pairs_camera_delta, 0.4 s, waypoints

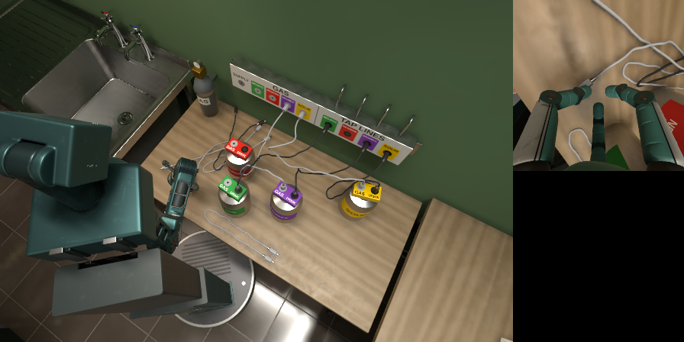R -284 44 1325, 15 14 98, 94 -33 -10, 25, tips 0 -21 152, 18 11 152, -17 10 152. Base. Camera 1293, -2 -41 -91

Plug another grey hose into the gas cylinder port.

position x=-2 y=+0 z=+11 rotation rx=+8.3 ry=-4.2 rz=-34.3 grip=-3 thumb thumb_x=+0 thumb_y=+0 thumb_z=+0 index index_x=+0 index_y=+0 index_z=+1 middle middle_x=-1 middle_y=+0 middle_z=+1 | base forward=+0 left=+0 turn_left=+0.0
